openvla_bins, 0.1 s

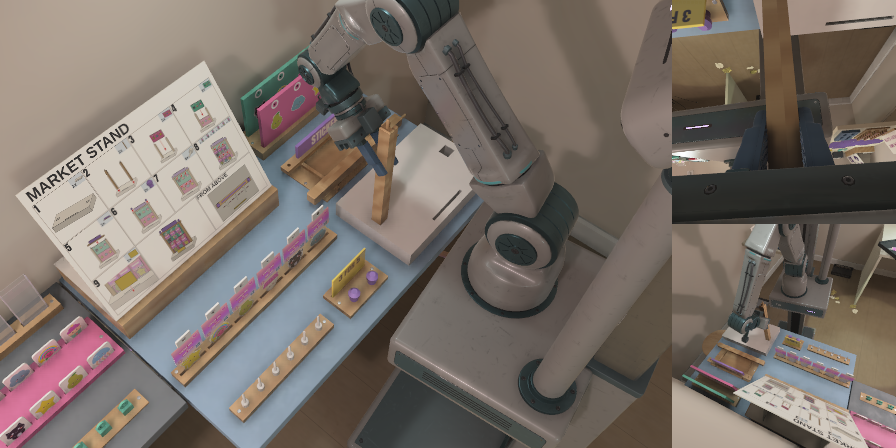R 94 -112 1292, 53 78 33, 65 -63 43, 23. Base. Camera 1218, 1 -57 -83

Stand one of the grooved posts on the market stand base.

128 129 129 128 128 128 0 128 128 128
